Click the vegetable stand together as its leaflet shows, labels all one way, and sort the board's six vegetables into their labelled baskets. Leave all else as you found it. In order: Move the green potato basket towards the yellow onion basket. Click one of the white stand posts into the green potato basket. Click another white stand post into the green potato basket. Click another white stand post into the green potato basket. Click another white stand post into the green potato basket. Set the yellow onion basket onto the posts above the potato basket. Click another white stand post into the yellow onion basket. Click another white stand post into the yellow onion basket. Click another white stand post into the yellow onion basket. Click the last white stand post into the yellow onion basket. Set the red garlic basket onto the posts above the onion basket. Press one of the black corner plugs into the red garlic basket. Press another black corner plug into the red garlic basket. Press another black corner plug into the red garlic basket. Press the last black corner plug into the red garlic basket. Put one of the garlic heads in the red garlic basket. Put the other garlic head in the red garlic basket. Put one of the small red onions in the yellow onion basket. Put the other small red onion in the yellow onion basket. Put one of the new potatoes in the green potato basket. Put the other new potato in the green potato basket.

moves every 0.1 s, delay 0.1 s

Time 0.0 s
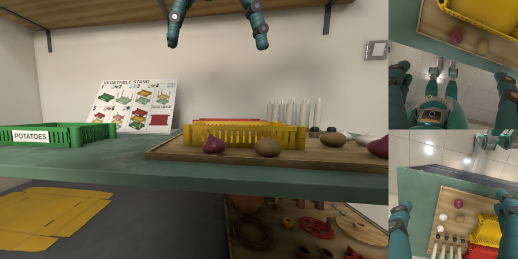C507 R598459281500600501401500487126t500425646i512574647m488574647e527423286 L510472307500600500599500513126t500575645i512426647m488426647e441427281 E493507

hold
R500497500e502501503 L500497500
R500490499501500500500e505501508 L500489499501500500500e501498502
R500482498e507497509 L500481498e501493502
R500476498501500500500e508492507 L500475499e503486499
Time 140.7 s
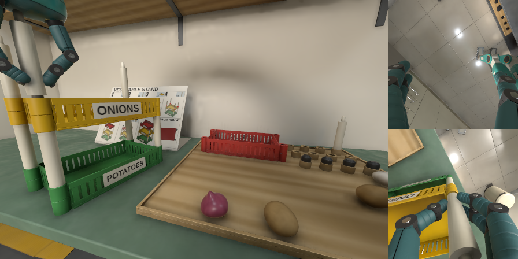C512 R436493303495600493436492423011t500485645i512513646m488513645e514441304 L375489170500600500581500558126t500575645i512426647m488426647e417448110 E464512

R500515500t500520491i500482492m500485494
R499513500499500499500t500524488m500483493
R499508500t500526486i500480491m500481492
R499503500
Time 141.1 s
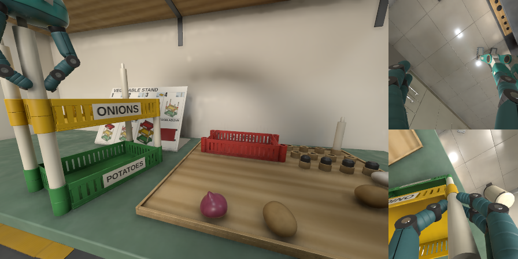C512 R436494303494600493436491424011t500485644i512513645m488513645e514442305 L375490170500600500581500558126t500575645i512426647m488426647e416448110 E464512

R499499500
R499496499
R499496499
R500496499t500523489i500482492m500482493
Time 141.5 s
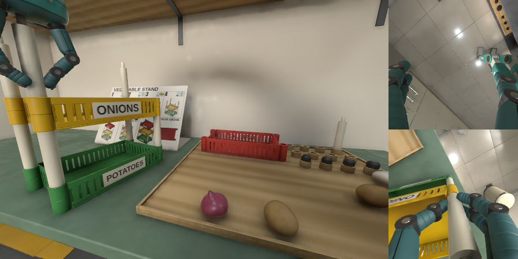C512 R436492303495600493436491423011t500485644i512513646m488513645e514441304 L375489170500600500581500558126t500575645i512426647m488426647e417448110 E464512

Rt500526487i500480491m500480492
Rm500480491
hold
hold
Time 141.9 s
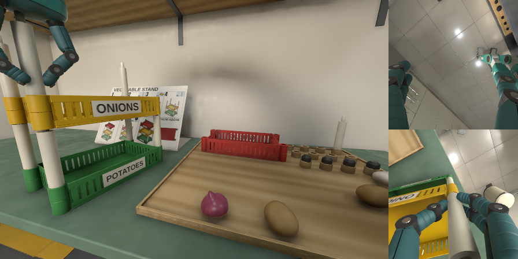C512 R436492303495600493436491423011t500485644i512513646m488513646e514441304 L375489170500600500581500558126t500575645i512426647m488426647e417448110 E464512

R500503500t500520490i500484493m500485493
R500505500t500507497i500494498m500495498
R500504500t500499500i500501500m500501500
Rt500498500i500502500m500502500
Rt500497500i500503500m500503500
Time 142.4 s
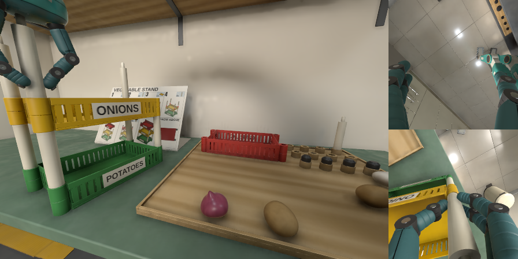C512 R436493303495600493436491423015t500483645i512515646m488515646e514441304 L375489170500600500581500558126t500575645i512426647m488426647e417448110 E464512

R500498500t500496500i500504500m500504500
R500483500500500501500t500490500i500510500m500511500
R501464500500500503500t500492500m500509500
R504448501500500506500
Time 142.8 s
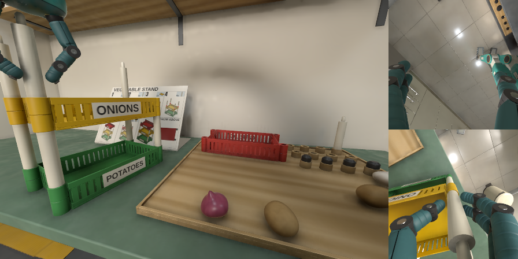C512 R436483303492599493437489423033t500474645i512524646m488524646e515438303 L375489170500600500581500558126t500575645i512426647m488426647e417448110 E464512

R511444503500500507500t500499501m500502501
R529458510501501505500t500500501
R548479517e551487516
R559499522e557494520
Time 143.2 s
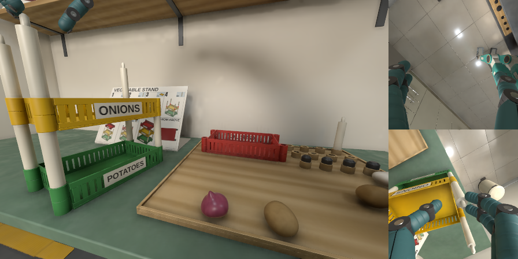C512 R451468308485599494437486424036t500474646i512526646m488528647e529430306 L375490170500600500581500558126t500575645i512426647m488426647e417448110 E464512

R562511523500500498500m500495499e559503519
R561517521500500496500m500499499
R560515520
R559516520500500496500
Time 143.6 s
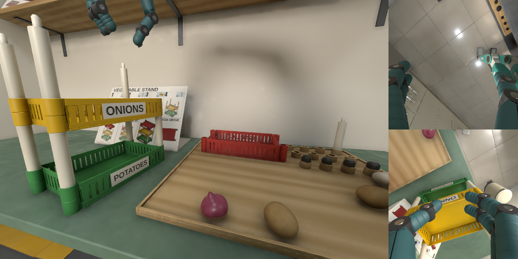C512 R474474316488599495437488424035t500474646i512526646m488525646e555433313 L375490170500600500581500558126t500575645i512426647m488426647e417448110 E464512

R560515521500500496500
R560516521500500497500
R560516521500500497500
R560515521500500496500
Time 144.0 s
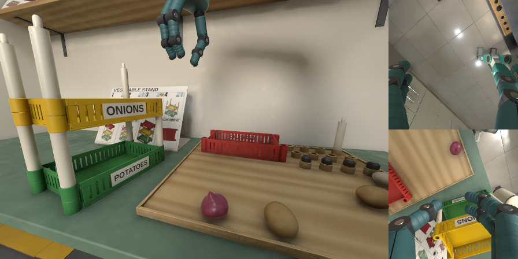C512 R501480326492600495436491424035t500474646i512526646m488526646e577438312 L375490170500600500581500558126t500575645i512426647m488426647e417448110 E464512

R559515521501500496500
R559516521501500497500
R560516520500500497500
R560515520
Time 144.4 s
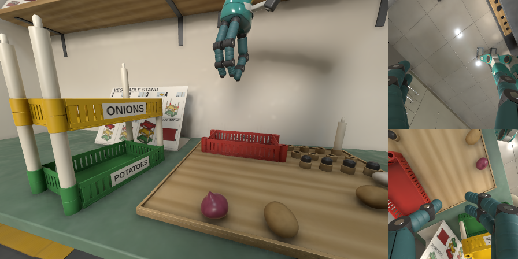C512 R530488337497600496436495424035t500474646i512526646m488526646e596444306 L375490170500600500581500558126t500575645i512426647m488426647e417448110 E464512

R560515521501500498500
R560515521
R560515521
R560515520
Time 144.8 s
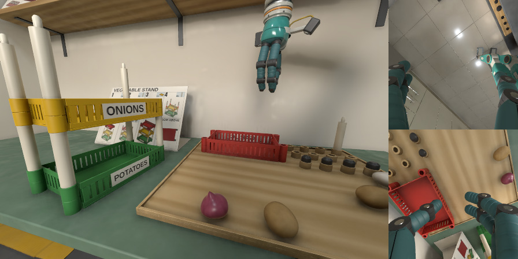C512 R556495346497600497436496423035t500474646i512526646m488526646e610448297 L375490170500600500581500558126t500575645i512426647m488426647e417448110 E464512

R560516521501500499500
R560516521
R560515520501500499500
R560515520e509506491
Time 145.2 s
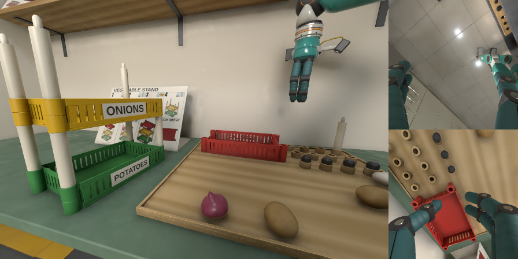C512 R579501354498600498436497423035t500474646i512526646m488526646e617449290 L375490170500600500581500558126t500575645i512426647m488426647e417448110 E464512

R560515521501500499500
R559515521
R560515520501500498500
R559515520
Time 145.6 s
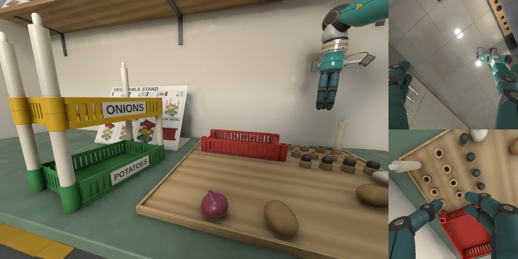C512 R609508365499600499436498424035t500474646i512526646m488526646e618451290 L375489170500600500581500558126t500575645i512426647m488426647e417448110 E464512

R556515520
R545517516501500499500
R532522512
R517528507
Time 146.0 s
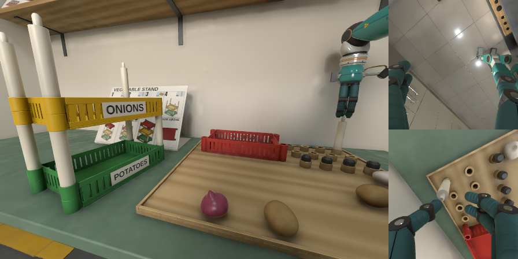C512 R627516371499600500435499424035t500474646i512526646m488526646e612453297 L375489170500600500581500558126t500575645i512426647m488426647e417448110 E464512

R506533503
R501536501
R499536500
R499533500
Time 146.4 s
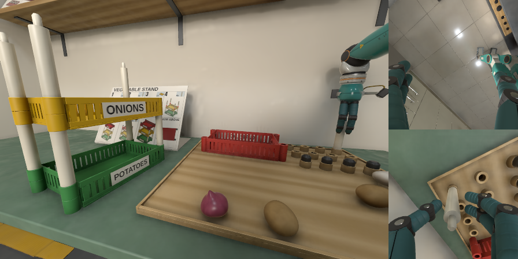C512 R627530371499600500435499424035t500474646i512526646m488526646e611457300 L375489170500600500581500558126t500575645i512426647m488426647e417448110 E464512

R500528500
R500517500e495502503
hold
hold
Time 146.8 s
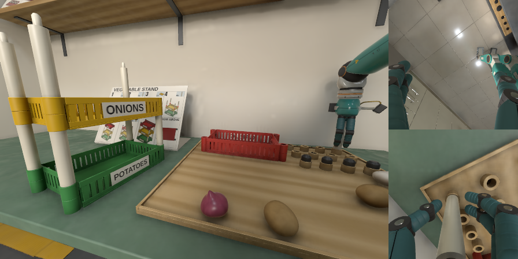C512 R627538372500600500435500424035t500474646i512526646m488526646e609458302 L375489170500600500581500558126t500575645i512426647m488426647e417448110 E464512

hold
R499501502
R498501503
hold
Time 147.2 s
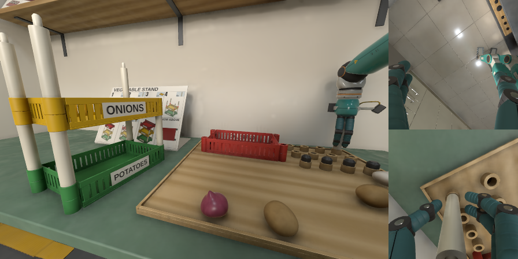C512 R627538372499600500435500424035t500474646i512526646m488526646e609459302 L375489170500600500581500558126t500575645i512426647m488426647e417448110 E464512

hold
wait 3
R501500500
hold
hold
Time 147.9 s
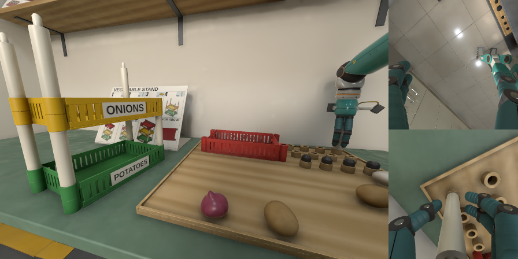C512 R627538372500600500435500424035t500474646i512526646m488526646e609459302 L375489170500600500581500558126t500575645i512426647m488426647e417448110 E464512

hold
Rt500505500i500496500m500496500
hold
Rt500506499i500496500m500496500
Rt500506499i500496500m500496500
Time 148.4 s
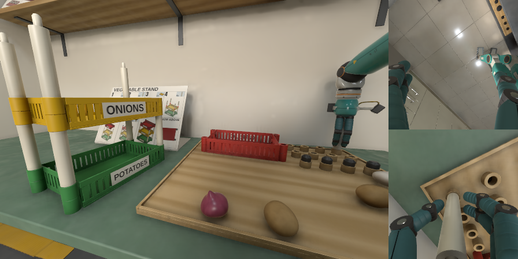C512 R627538372500600500435500424026t500479645i512522646m488522646e609459303 L375489170500600500581500558126t500575645i512426647m488426647e417448110 E464512

Rt500505500i500496500m500496500
Rt500504500i500496500m500496500
Rt500498500i500496500m500496500
Rt500498500i500496500m500496500
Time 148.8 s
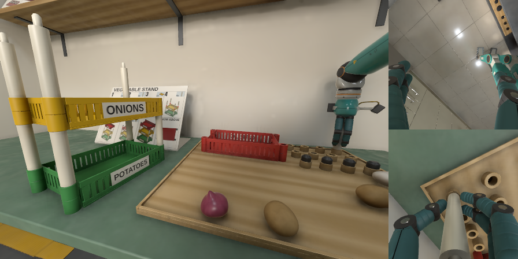C512 R627538372500600500435500424019t500481645i512517646m488517646e609459303 L375489170500600500581500558126t500575645i512426647m488426647e417448110 E464512

Ri500496500m500496500
Ri500496500m500496500
Ri500496500m500495500
Ri500496500m500501500
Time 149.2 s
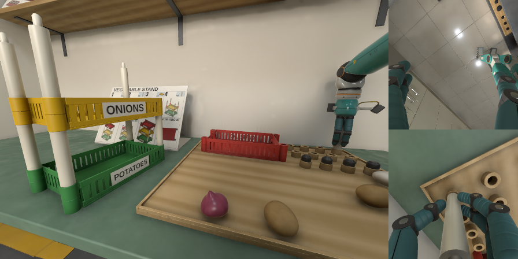C512 R627538372500600500435500424016t500480646i512513646m488514647e609459303 L375489170500600500581500558126t500575645i512426647m488426647e417448110 E464512

Ri500496500m500501500
Ri500496500
Rt500504499i500498499m500496499
Rt500512496i500493497m500491497
